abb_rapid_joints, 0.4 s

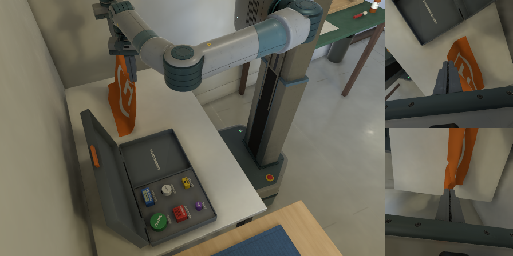R joints 113 42 -124 101 -77 69 -42, 617 -283 301, 1 0 -100, 100 7 1, 2. L joints 89 17 -88 95 88 -92 -28, 598 9 299, 1 0 -100, 96 -28 1, 2. Torso joints 802. Base. Camera 680 922 1005, -22 -63 -75, -94 33 1
T_ROB_R: MoveAbsJ [113.1,42.4,-124.2,101.0,-76.7,69.5,-42.5], vmax, fine, tool0;
T_ROB_R: g_MoveTo 1.8;
T_ROB_L: MoveAbsJ [88.6,16.8,-87.6,95.2,88.0,-92.0,-28.1], vmax, fine, tool0;
T_ROB_L: g_MoveTo 1.8;
Set_torso [802.3];
Set_base [0.0,0.0,0.0];

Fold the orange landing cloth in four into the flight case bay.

T_ROB_R: MoveAbsJ [107.7,49.8,-125.0,117.6,-89.7,66.0,-29.4], vmax, fine, tool0;
T_ROB_R: g_MoveTo 0.3;
T_ROB_L: MoveAbsJ [82.3,18.1,-91.2,110.3,81.7,-89.2,-14.1], vmax, fine, tool0;
T_ROB_L: g_MoveTo 0.5;
Set_base [-0.1,-0.1,0.0];
